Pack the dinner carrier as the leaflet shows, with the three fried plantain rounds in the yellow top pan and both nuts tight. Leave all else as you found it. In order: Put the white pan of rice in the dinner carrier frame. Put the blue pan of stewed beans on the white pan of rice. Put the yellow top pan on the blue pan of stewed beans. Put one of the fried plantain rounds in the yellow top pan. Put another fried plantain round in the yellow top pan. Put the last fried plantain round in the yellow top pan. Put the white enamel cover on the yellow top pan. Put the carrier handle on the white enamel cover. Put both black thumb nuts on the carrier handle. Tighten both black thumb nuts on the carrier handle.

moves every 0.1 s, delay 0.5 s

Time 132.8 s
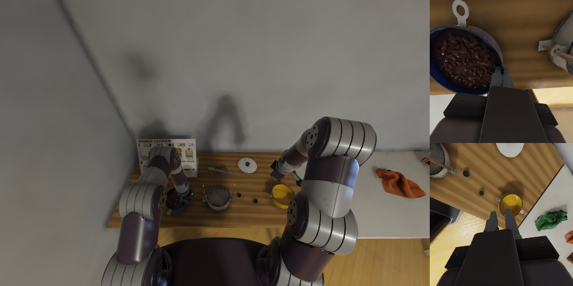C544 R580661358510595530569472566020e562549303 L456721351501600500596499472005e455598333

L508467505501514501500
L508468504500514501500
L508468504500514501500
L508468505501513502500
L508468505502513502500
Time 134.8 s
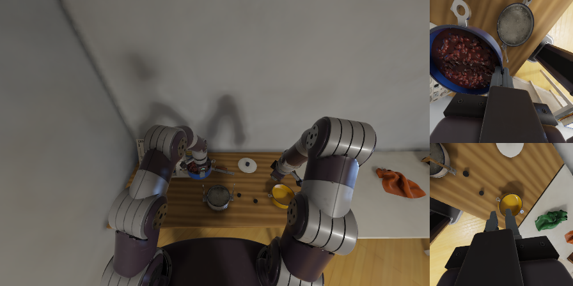C544 R580662358510595530569472566020e562549304 L484670366500600498529498404005e469564318

L516500508502505500500
L509499505
hold
hold
hold
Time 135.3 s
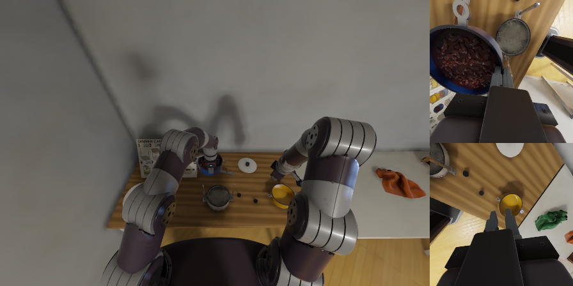C544 R580662358510595530569472566020e561549304 L496672373500600498506498400005e476571322

hold
L500497500503500500500
hold
L499496499
hold
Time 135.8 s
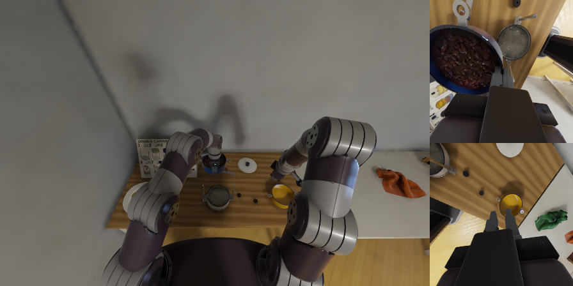C544 R580662358510595530569472566020e561549304 L500673375500600498503498400005e479575323

hold
hold
hold
L501497494
L503498486
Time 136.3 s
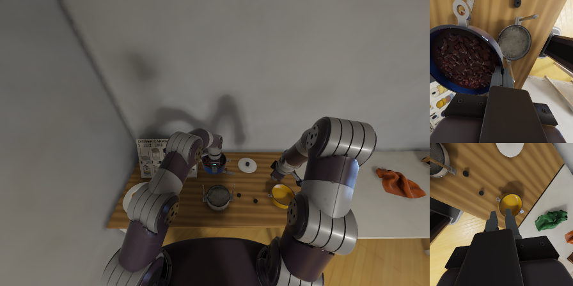C544 R580662358510595530569472566020e561549303 L500673375500600499503499400005e479574323

L505499477502499500500
L507499471
L508499467502499500500
L508500465
L508501466501499500500
L507502467
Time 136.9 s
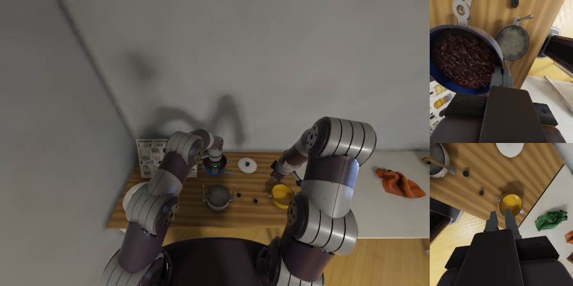C544 R580662358510595530569472567020e562549303 L501673371500600500503500400005e479573321

L504504470
L501506474
L500509479
L499512484
L499515491
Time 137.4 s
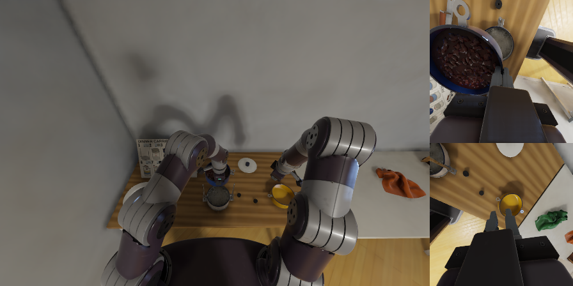C544 R580662358510595530569472566020e561549304 L506675354500600500505500400005e482566314

L499515497
L499514499
L498511499
L498510499
L498510499
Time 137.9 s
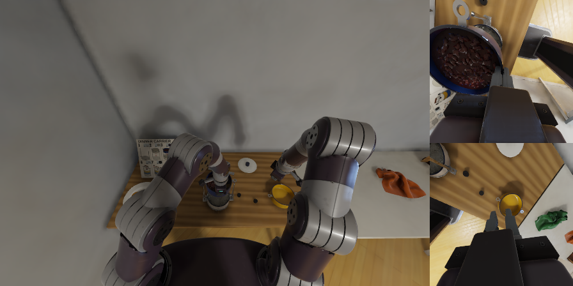C544 R580662358510595530569472566020e561549304 L507682343500600500505500400005e485566310

L499513499
L499518499
L498525498
L498529499
L498529499
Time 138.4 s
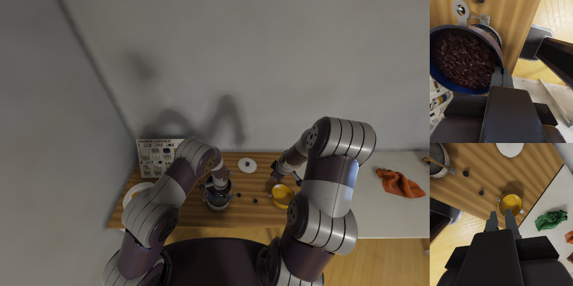C544 R580662358510595530569472566020e561549304 L507690342500600500505500400005e488572313

L498526499
L498519499
L498513499
L498509499
L498506498
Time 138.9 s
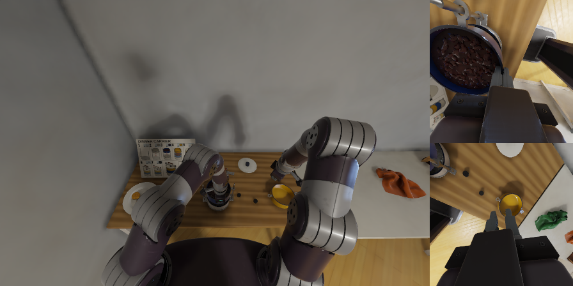C544 R580662358510595530569472566020e561549304 L507704343500600500505500400005e490582317

L498503498
hold
hold
L499502498499499499515
hold
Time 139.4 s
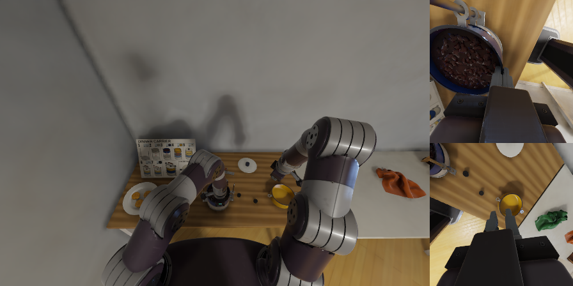C544 R580662358510595530569472566020e561549304 L507714343500600501505501400005e492592320

hold
hold
hold
hold
R503497498 L498490499
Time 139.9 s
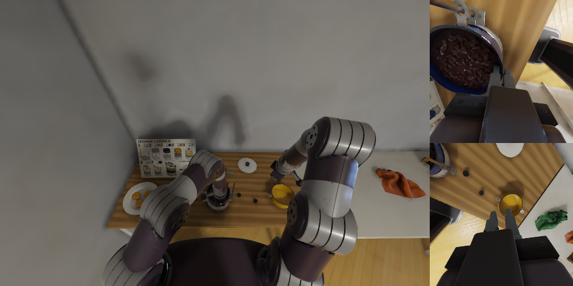C544 R580662358510595530569472566020e561549304 L507714343500600500506500400020e493592321

R509498496499499499500 L497476500
R516510494497493497500 L493462501501498499500
R523526491495486495503 L488455504504496498500
R530539490495482494500 L478454509509493495500
R534547489495482493500 L468456513513490493500
R535550489495489495500 L459461515514488493500
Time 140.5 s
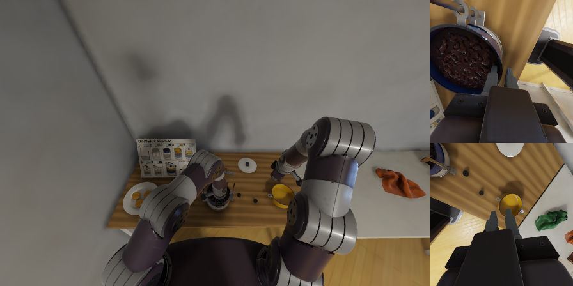C544 R581661358510595530569472567020e562549304 L507713343500600501506501400020e492591320

R534549488494494499500 L453466516513486494500
R532546487491488501500 L449470515510484496500
R529542487487477502500 L445473514507484498500
R523537489487470503500e516524507 L442476512503484500500e465486486
R518533491489468503500e519538506 L440477510500483501500e468485493
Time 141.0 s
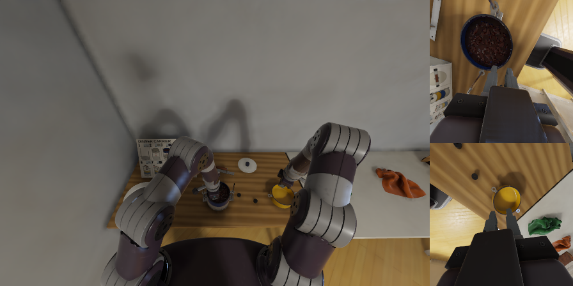C544 R594677355512596524549474583023e572560312 L498690347507599514516512402020e481570314

R512530493493476503500 L439477508498483501500
R507525496496486502500 L438477507497483501500
R503515497498494501500 L438478505498483500500
L439478503499483500500
L443480501500484501500
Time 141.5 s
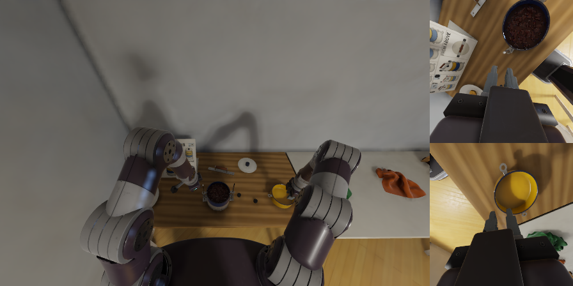C544 R610701349505600508519492598023e589581319 L473674355507594532543526414020e462557307

L448485500501486501500
L462496500501490501500
L477506499501494501500
L489506499
L495502499500499501500
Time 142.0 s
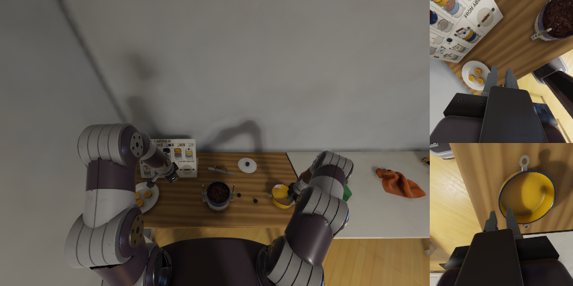C544 R614712347499600500495500600023e594593321 L442663358498595530567523430020e448550302

hold
R499499499
hold
hold
hold
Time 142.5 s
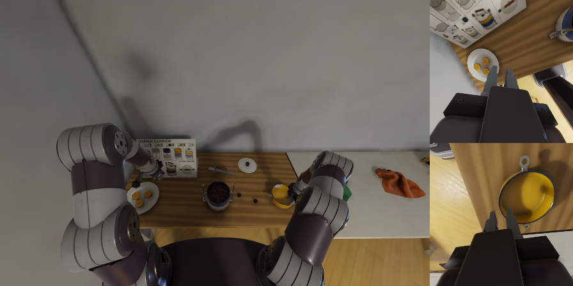C544 R615712347500600500495500600023e594593321 L426661359493595531577525442020e441551301

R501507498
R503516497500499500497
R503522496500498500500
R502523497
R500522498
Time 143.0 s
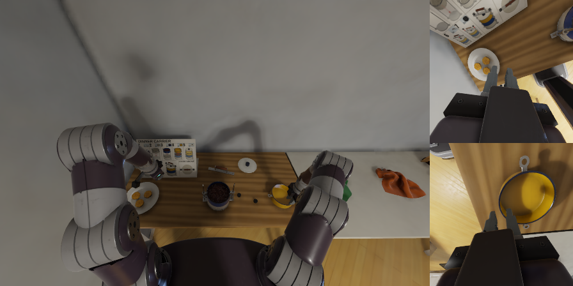C544 R614712347500600500495500600023e594593321 L426661359492595530577525442020e441551302

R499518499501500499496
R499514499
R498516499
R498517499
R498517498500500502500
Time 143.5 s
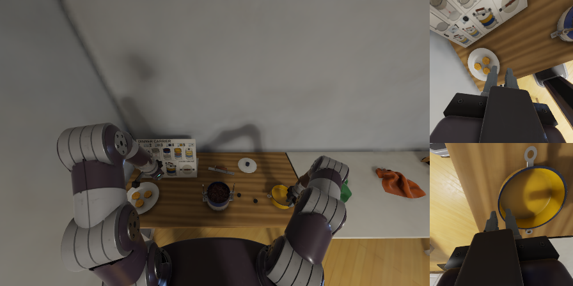C544 R616721346499600499493501600020e596602322 L426661359492595530577525442020e441551302

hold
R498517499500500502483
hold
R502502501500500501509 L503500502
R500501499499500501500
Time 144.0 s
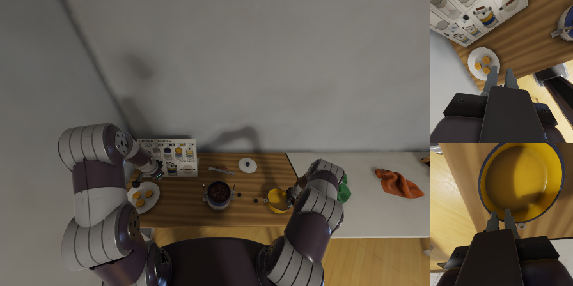C543 R618724348502600500493500600017e597606324 L426662360492595531577525442020e443551304

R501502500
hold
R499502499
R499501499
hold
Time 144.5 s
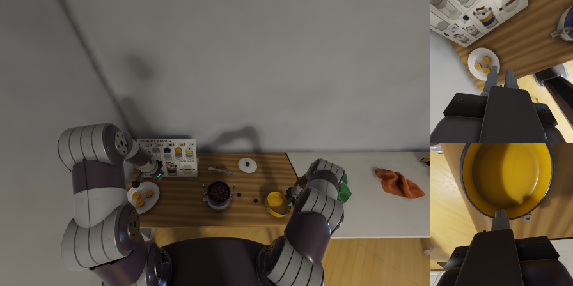C543 R617724347502600499493501600008e596605323 L426662359492595530577525442020e442551303

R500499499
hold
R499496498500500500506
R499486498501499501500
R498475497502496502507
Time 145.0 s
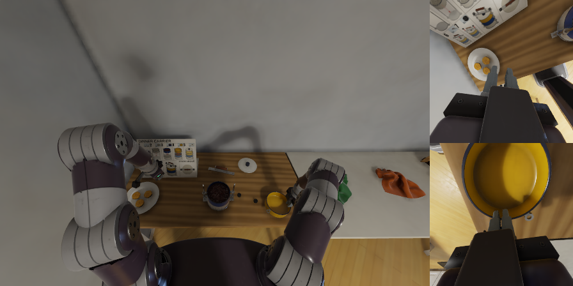C543 R617724347502600499493501600008e596605323 L426662359492595530577525442020e441551302

R496469491501485501500
R493469485501474500503
R490477478500471501500
R489488475500473501500
R491501479499482501500
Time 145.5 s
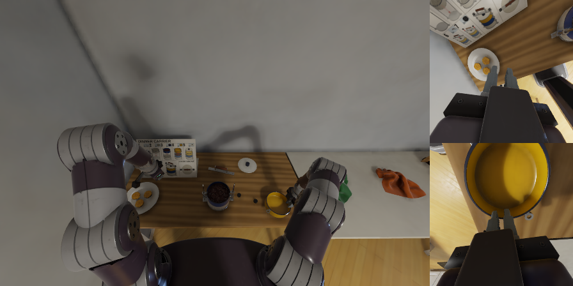C544 R616721346501600499492501600014e595602321 L426662359492595530577525442020e441551302

R494509487499491501500
R497508494
R499502498500499500500
hold
hold
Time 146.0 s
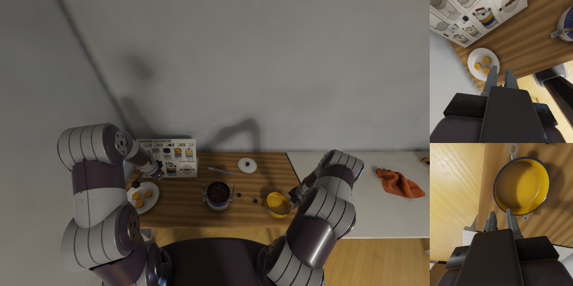C544 R613709338500600501453499588024e595587317 L426662359492595530577525442020e441551302

hold
hold
hold
R500509499500500500497
R500518499
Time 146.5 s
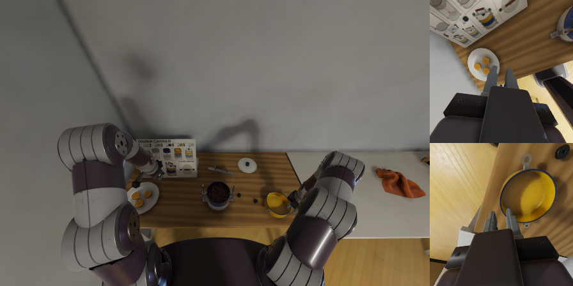C544 R611712335499600500446500584024e595589316 L426662359492595530577525442020e441551302

R500523499
R500523499
R499522499
R499519499500500499495
R499514499
